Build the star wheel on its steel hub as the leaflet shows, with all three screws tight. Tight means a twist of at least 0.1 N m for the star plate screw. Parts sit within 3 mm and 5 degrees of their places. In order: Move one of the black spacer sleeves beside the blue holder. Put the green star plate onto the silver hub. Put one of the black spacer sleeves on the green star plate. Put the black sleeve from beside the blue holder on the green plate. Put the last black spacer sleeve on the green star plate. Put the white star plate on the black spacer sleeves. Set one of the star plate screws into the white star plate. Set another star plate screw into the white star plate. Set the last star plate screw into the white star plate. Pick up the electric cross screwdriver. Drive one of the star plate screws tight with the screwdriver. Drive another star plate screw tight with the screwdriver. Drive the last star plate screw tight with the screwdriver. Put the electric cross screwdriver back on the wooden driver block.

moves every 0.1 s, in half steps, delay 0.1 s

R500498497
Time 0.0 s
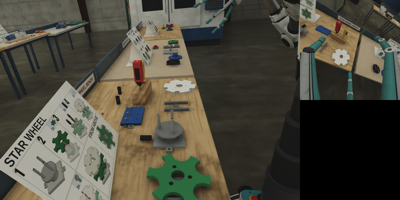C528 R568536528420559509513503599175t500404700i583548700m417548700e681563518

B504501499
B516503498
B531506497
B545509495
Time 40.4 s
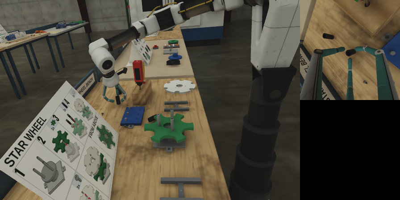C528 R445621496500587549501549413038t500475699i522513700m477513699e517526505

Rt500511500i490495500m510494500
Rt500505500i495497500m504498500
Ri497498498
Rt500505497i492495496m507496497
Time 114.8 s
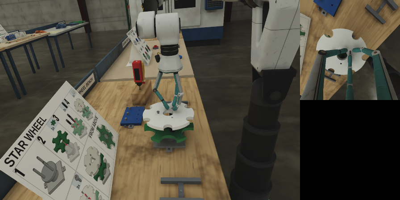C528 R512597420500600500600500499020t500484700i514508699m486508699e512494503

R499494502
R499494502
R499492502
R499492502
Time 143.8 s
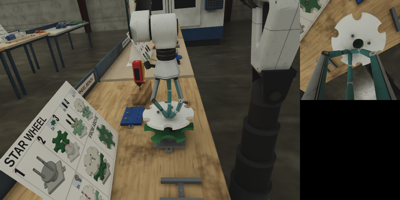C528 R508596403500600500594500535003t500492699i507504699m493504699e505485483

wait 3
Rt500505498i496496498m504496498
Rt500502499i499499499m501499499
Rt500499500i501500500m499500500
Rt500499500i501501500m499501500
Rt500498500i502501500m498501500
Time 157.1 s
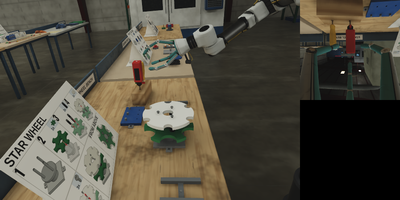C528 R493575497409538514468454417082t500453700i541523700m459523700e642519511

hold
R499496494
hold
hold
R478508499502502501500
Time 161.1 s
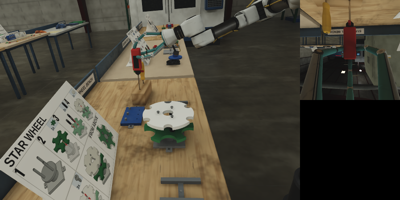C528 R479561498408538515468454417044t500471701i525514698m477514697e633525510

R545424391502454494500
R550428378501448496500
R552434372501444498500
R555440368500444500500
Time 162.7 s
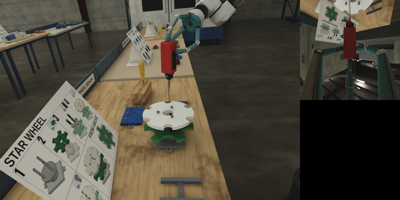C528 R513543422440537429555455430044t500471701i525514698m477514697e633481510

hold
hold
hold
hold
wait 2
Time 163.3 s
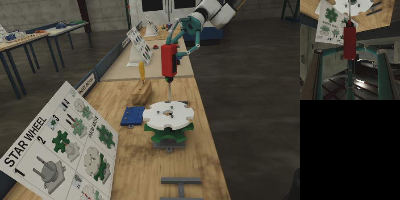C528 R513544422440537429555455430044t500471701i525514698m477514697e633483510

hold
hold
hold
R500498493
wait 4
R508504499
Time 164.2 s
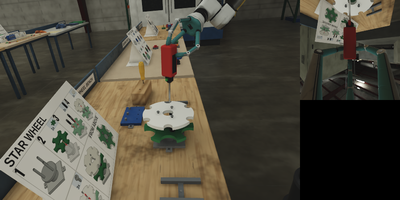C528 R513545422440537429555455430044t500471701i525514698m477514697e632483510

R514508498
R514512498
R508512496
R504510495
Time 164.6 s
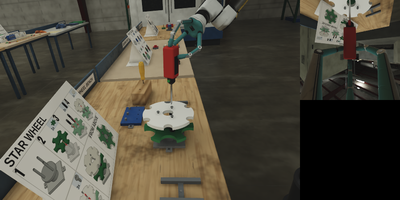C528 R515546422440537429555455430044t500471701i525514698m477514697e634485511

R501508496
R501506496
R501504496
R500504497
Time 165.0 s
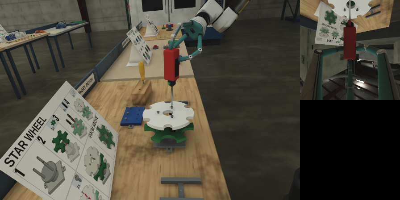C528 R515548422440537429555455430044t500471701i525514698m477514697e634487511

R500504497
hold
hold
hold
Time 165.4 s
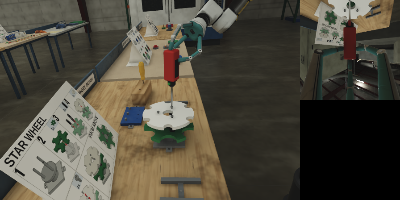C528 R515549422440537429555455430044t500471701i525514698m477514697e634488511

R501504496
R501506496
R501510496
R500512497
R500512497
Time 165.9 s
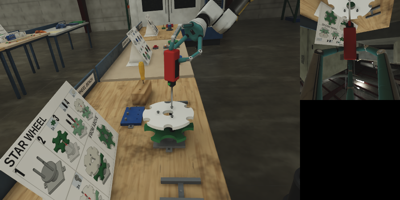C528 R515549422440537429556455430044t500472701i524515698m476516698e634488511

R498510499500500497500
R500510497
hold
hold
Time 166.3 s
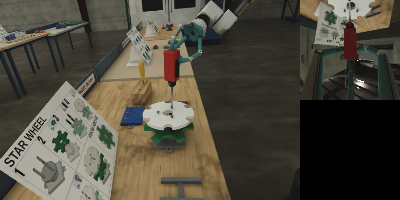C528 R515550422440536429556455430045t500473701i523516698m475517698e634489511

hold
hold
hold
hold
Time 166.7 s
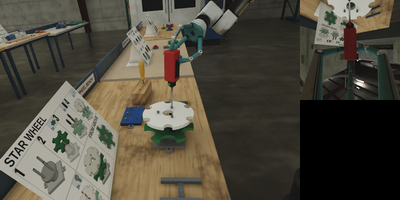C528 R515550422440536429556455430045t500473701i523517698m475517698e634489511

R500508497
hold
R500508497
hold
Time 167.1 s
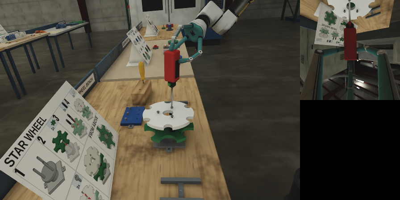C528 R515550422440536429556455430045t500473701i523517698m475517698e634489511

R500508497
hold
hold
R500508497
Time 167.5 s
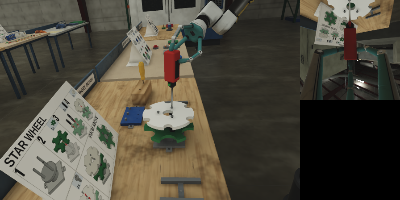C528 R515550422440536429556455430045t500473701i523517698m475517698e634489511

hold
hold
hold
R498508496
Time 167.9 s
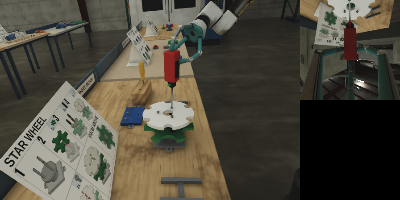C528 R515551422440536429556455430045t500473701i523517698m475517698e634489511

hold
hold
R500508497
hold
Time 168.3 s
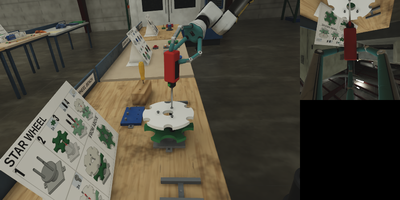C528 R515551422440536429556455430045t500473701i523517698m475517698e633490511

hold
hold
R501508496
hold
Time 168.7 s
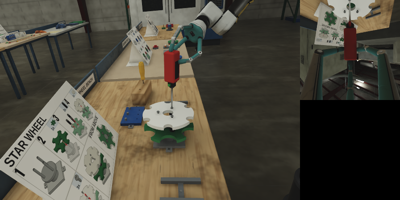C528 R515551422440537429556455430045t500473701i523516698m475517698e633490511

hold
R500508497
hold
R500508497
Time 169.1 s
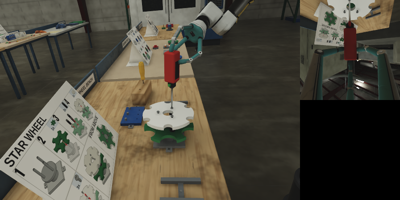C528 R515551422440537429556455430045t500473701i523516698m475517698e633490511

hold
hold
hold
hold
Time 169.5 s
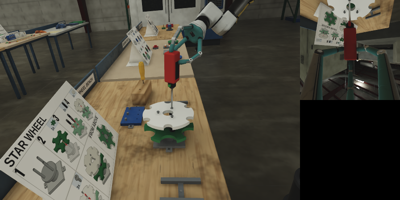C528 R515551422440537428556455430045t500473701i524516697m475517698e633490512

hold
R501508498
Rt500513497m511488497
Ri484492497m510488497
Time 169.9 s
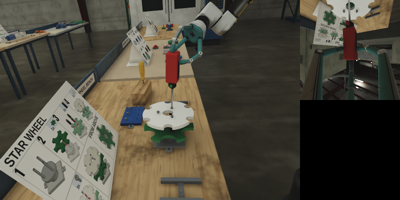C528 R515551421441536427557455431045t500471702i525514696m478518697e633489511

Rm508488498
hold
Rm508487498
hold
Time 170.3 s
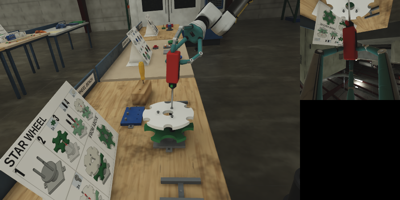C528 R516551421442536427558455432045t500471702i525514696m478518697e633489511

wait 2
R497502500
R497496500
R495494504501500496500e489466494
R495494504502492497500e474452491
R494494505501484498500
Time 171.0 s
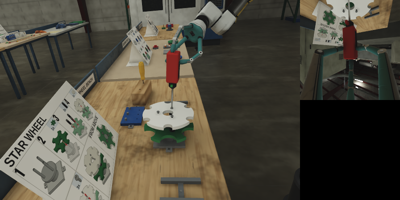C528 R516550422442536427558455432044t500470702i526513697m480516697e632487511

R492494504501482498500
R495492504500480500500
R496492502500480500500
R498490499500484500500i485492496m509492498
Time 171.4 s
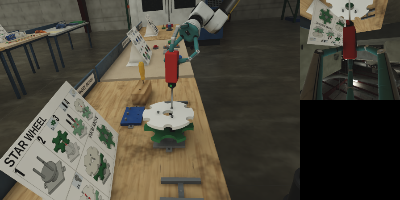C528 R515550422451537421565454439044t500470702i525513697m479514697e624478509

R500490497500490500500
Rm509493498
R502496497501498498500i486491496m510493497
R502496497
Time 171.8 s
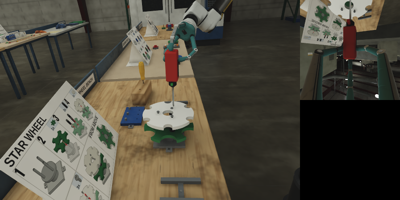C528 R515549423458537417569454444043t500471702i524515697m478514698e619474507

hold
hold
hold
hold
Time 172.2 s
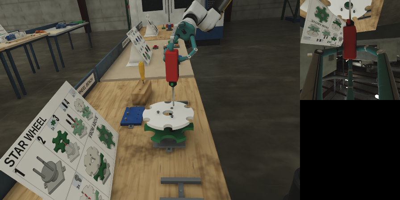C528 R515549423458537417569454444043t500470702i524514698m478514698e618473507

R502488497
R502478497
R502468494
R501468488
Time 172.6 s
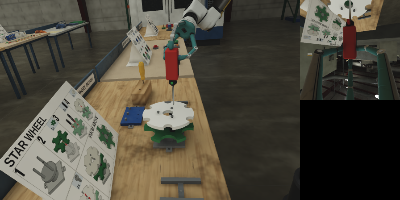C528 R515547423458537417569454444043t500470702i524514698m478514698e619472507

R499474472500504500500
R496484452500508500500
R494490435498512499500
R493494430500512497500
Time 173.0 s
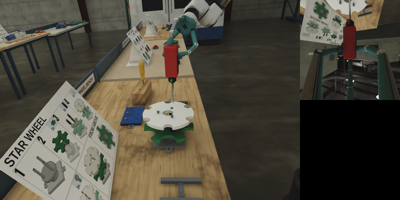C528 R514544417456537418568454442043t500470702i524514698m478514698e620471506

R494498435500510497500
R496500449500508497500
R500500467
R501500483500504500500
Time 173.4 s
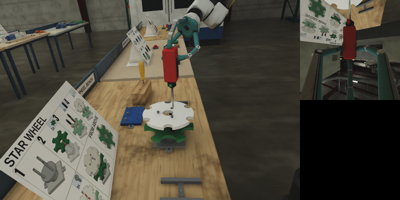C528 R512544407452538421563453439043t500470702i525514698m479514698e618477508

hold
hold
R502496497
R502496497
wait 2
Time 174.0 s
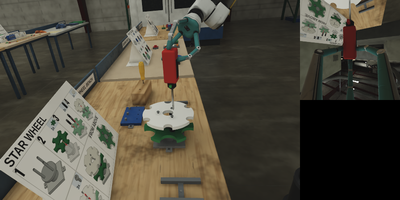C528 R512544407451538422562453438043t500470702i525514698m479514698e618479509

hold
R501492496495500504500
R499486494491500506500
R501486496491500506500
hold
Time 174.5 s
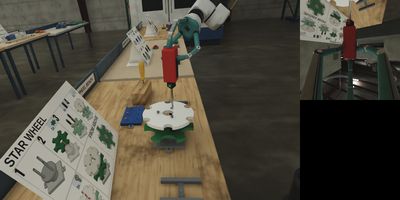C528 R512543406450535420563452439043t500470702i525514698m479514698e618482509

hold
R501496496
hold
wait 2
R501508496
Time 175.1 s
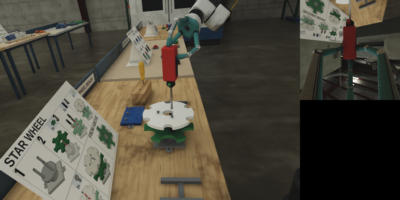C528 R512542406450533420564451440043t500470702i525514698m479514698e619483510

R499518494
R498524496
R500524497
R500518497
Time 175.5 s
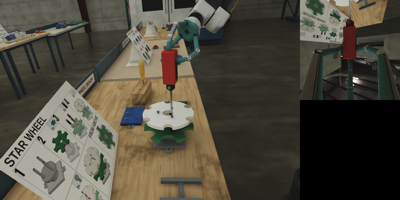C528 R511545406450533420564451440043t500470702i525514698m479514698e618485510

R502512497
R501506496
R501504496
R501504496
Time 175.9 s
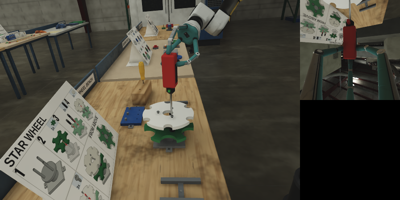C528 R511548406450533420564451440043t500470702i525514698m479514698e618487510

R502504497
hold
hold
hold
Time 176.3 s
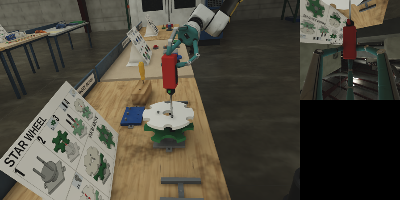C528 R511549406450533420564451440043t500471702i524515698m478515698e617488510

hold
R501502496
R501506496
R501510496
R501512496
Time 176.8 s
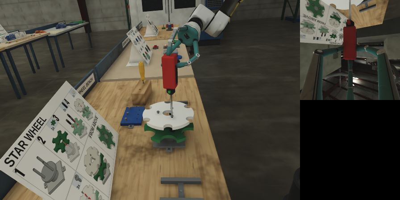C528 R511549406450533420564452440044t500471701i524515698m478515698e617488510

R501512496
hold
hold
hold
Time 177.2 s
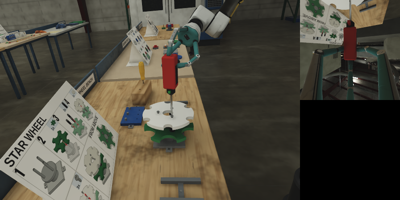C528 R511550406450532420565452441044t500472701i523517697m476517698e617489511

hold
hold
hold
hold
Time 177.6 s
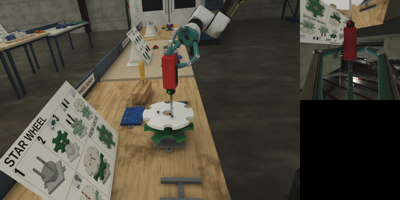C528 R511550406450532420564452440044t500472701i523517697m476517698e617490511

R501510496
hold
hold
hold
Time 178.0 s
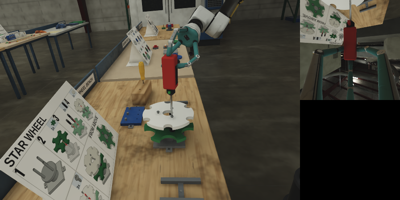C528 R511550406450532420564452441044t500472701i523517697m476517698e617490511

hold
hold
hold
hold
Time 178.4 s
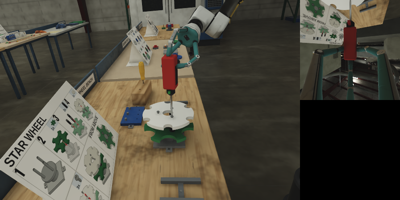C528 R511550406450532420564452440044t500472701i523517697m476517698e617490511

R502508497
hold
R502508497
hold
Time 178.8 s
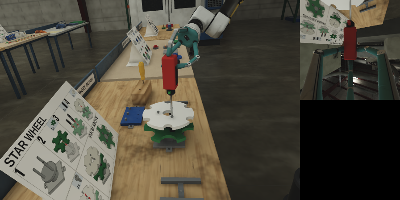C528 R511550406450532420564452440044t500472701i523517697m476517698e617490511

R501508496
hold
R501508496
hold
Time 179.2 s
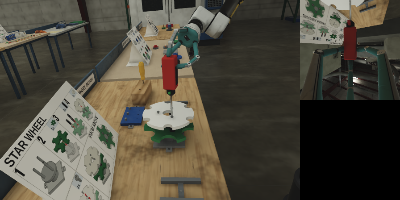C528 R511550406450532420564452440044t500472701i523517697m476517698e617490511

hold
R502508497
hold
R501508496
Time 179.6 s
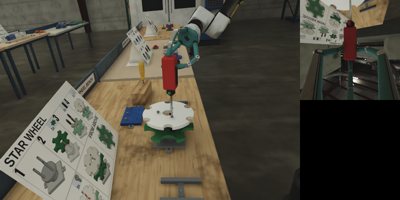C528 R511550406450532420564452440044t500472701i523517697m476517698e617490511

R501508496
hold
hold
hold
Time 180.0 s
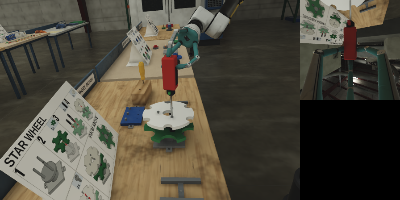C528 R511551406450532420564452440044t500472701i523517697m476517698e617490511

R502508497
hold
R501508496
R501508496
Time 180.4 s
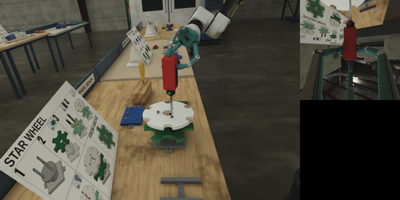C528 R511551406450532420564452440044t500472701i523517697m476517698e617490511

hold
hold
hold
hold
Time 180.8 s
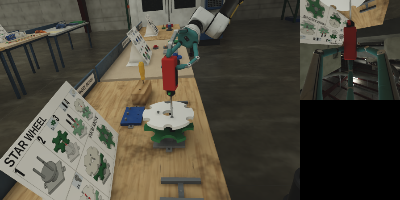C528 R511551406450532420564452440044t500472701i523517697m477516698e617490511

hold
hold
hold
hold
